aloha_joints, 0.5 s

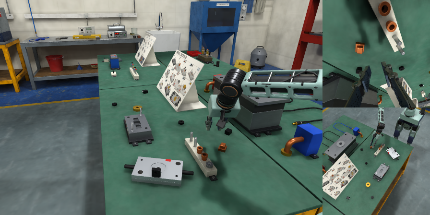R joints 65 89 78 100 -120 59 62, 659 -189 105, 52 -15 -84, 28 96 1, 34. Torso joints 437. Base. Camera -19 217 552, 87 -23 -43, -26 -97 0
[1.140, 1.549, 1.364, 1.741, -2.093, 1.029, 1.077, 0.25, 0.437, 0.000, 0.000, 0.000]

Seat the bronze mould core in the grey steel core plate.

[1.084, 1.549, 1.336, 1.754, -2.180, 1.270, 1.549, 0.25, 0.437, 0.000, 0.000, 0.000]
